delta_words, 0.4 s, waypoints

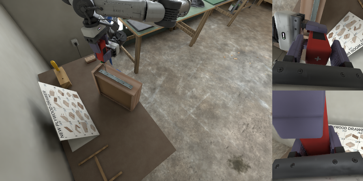R -156 456 488, -45 -5 -89, -89 1 45, 42. L -148 398 494, 15 99 -7, -44 0 -90, 59. Base. Camera 1700, 4 85 53, 100 -5 0

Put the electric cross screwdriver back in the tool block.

R up 1 tipaway 0 close 10 L left 1 up 7 away 1 open 3 B500500500
